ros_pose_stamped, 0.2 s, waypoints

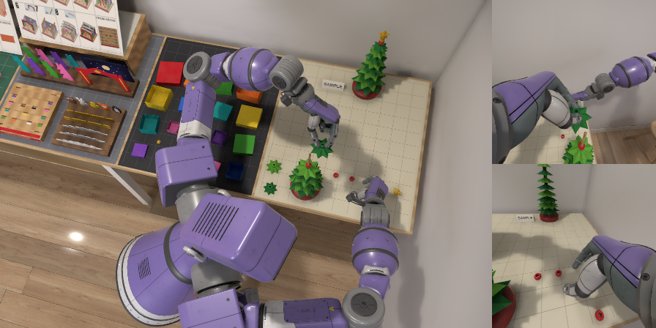R 555 102 72, -23 39 -89, 86 51 0, 22, tips 15 21 124, 15 72 125, 6 44 74, -10 40 66. L 435 183 327, -18 -54 -82, -95 32 0, 2, tips 15 -34 124, 16 -59 125, 6 -44 63, -10 -42 56. Base. Camera 191 -259 1437, 2 37 -93, 96 -25 -8
right_pose: {position: {x: 0.5554, y: 0.1019, z: 0.0719}, orientation: {x: -0.482, y: -0.844, z: -0.117, w: 0.203}}
right_gripper: {position: 0.0218}
right_thumb: {thumb_x: 0.0151, thumb_y: 0.0213, thumb_z: 0.1244}
right_index: {index_x: 0.0149, index_y: 0.0724, index_z: 0.1251}
right_middle: {middle_x: 0.0064, middle_y: 0.0438, middle_z: 0.0739}
right_ring: {ring_x: -0.0099, ring_y: 0.0403, ring_z: 0.0660}
left_pose: {position: {x: 0.4346, y: 0.1826, z: 0.3271}, orientation: {x: 0.556, y: -0.776, z: 0.174, w: 0.241}}
left_gripper: {position: 0.0021}
left_thumb: {thumb_x: 0.0148, thumb_y: -0.0343, thumb_z: 0.1239}
left_index: {index_x: 0.0164, index_y: -0.0586, index_z: 0.1250}
left_middle: {middle_x: 0.0064, middle_y: -0.0441, middle_z: 0.0630}
left_ring: {ring_x: -0.0098, ring_y: -0.0421, ring_z: 0.0560}
base: {forward: 0.0000, left: 0.0000, turn_left: 0.000}

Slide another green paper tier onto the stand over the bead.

right_pose: {position: {x: 0.5548, y: 0.1015, z: 0.0725}, orientation: {x: -0.482, y: -0.844, z: -0.117, w: 0.203}}
right_gripper: {position: 0.0219}
right_thumb: {thumb_x: 0.0155, thumb_y: 0.0214, thumb_z: 0.1244}
right_index: {index_x: 0.0147, index_y: 0.0721, index_z: 0.1250}
right_middle: {middle_x: 0.0063, middle_y: 0.0439, middle_z: 0.0738}
right_ring: {ring_x: -0.0099, ring_y: 0.0403, ring_z: 0.0661}
left_pose: {position: {x: 0.4030, y: 0.1806, z: 0.3211}, orientation: {x: 0.552, y: -0.778, z: 0.172, w: 0.245}}
left_gripper: {position: 0.0000}
left_thumb: {thumb_x: 0.0172, thumb_y: -0.0432, thumb_z: 0.1214}
left_index: {index_x: 0.0172, index_y: -0.0493, index_z: 0.1219}
left_middle: {middle_x: 0.0063, middle_y: -0.0441, middle_z: 0.0629}
left_ring: {ring_x: -0.0098, ring_y: -0.0417, ring_z: 0.0567}
base: {forward: 0.0001, left: -0.0001, turn_left: -0.001}
